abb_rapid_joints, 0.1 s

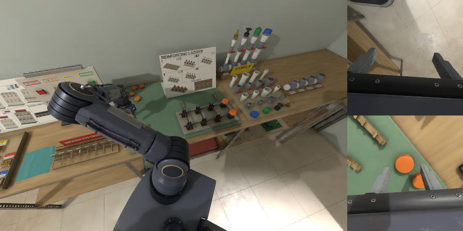R joints -19 61 -71 96 52 52 23, 453 -386 61, 0 0 -100, 100 8 0, 58. L joints 14 -5 -4 113 -21 67 -11, 316 364 263, 0 0 -100, 0 100 0, 110. Torso joints 521. Base. Head -66 54. Camera 2 -66 744, 24 -53 -81, -91 -41 0
T_ROB_R: MoveAbsJ [-18.6,61.2,-70.7,96.3,52.0,52.1,22.6], vmax, fine, tool0;
T_ROB_R: g_MoveTo 58.1;
T_ROB_L: MoveAbsJ [14.3,-4.8,-4.0,113.1,-21.1,66.7,-10.8], vmax, fine, tool0;
T_ROB_L: g_MoveTo 110.0;
Set_torso [520.6];
Set_base [0.0,0.0,0.0];
Set_head [-65.8,54.4];

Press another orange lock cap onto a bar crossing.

T_ROB_R: MoveAbsJ [-17.1,62.3,-69.0,96.1,53.2,50.5,21.8], vmax, fine, tool0;
Set_base [0.0,0.1,0.0];
